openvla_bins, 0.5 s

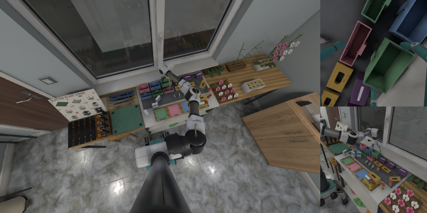R 85 -271 1258, 1 36 93, -29 -89 35, 142, tips 0 -81 199, 65 37 199, -66 39 199. Base. Camera 1928, 0 -36 -93

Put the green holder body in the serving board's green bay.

117 165 63 127 127 131 185 128 128 128 128 128 128 128 128 128 128 128 128
